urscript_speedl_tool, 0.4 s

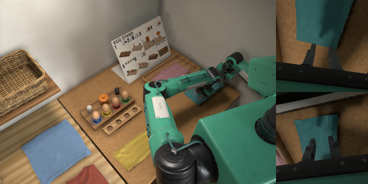R 519 1014 893, -11 99 12, 65 17 -74, 30. L 366 1018 774, -12 99 10, 64 15 -75, 30. Base. Camera 1070, 1 79 62, 100 -1 0

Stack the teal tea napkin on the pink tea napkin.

speedl(in_tool([0.012, 0.057, 0.062, -0.17, 0.01, 0.02]), a=5) # right
rq_move(185) # right
speedl(in_tool([0.019, 0.058, 0.057, -0.16, 0.01, 0.00]), a=5) # left
rq_move(186) # left
set_base([0.000, 0.000, 0.000])
